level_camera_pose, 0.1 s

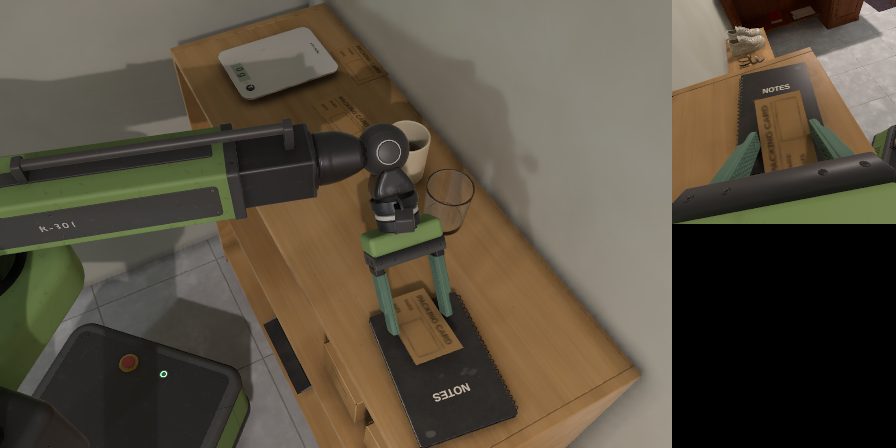R 128 810 425, 23 76 -61, -93 0 -36, 75. Camera 859, 0 81 59, 100 -1 0
R532703356523576439407500464075

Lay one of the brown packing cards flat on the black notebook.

R538703344521576438405500468073
